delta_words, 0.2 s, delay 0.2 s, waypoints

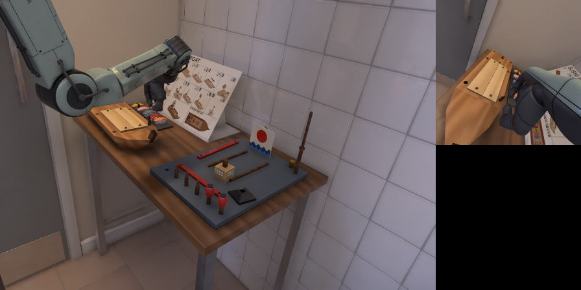R -191 399 1001, -3 100 1, -52 -3 85, 10, tips 22 35 128, 23 77 130, 8 53 89, -13 48 79. Base. Camera 1372, 5 46 89, 100 -10 0

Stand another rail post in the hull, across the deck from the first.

R right 50 near 90 cw 7 tipright 1 open 1t500501500i500499500m500500500r500500500 B500500500
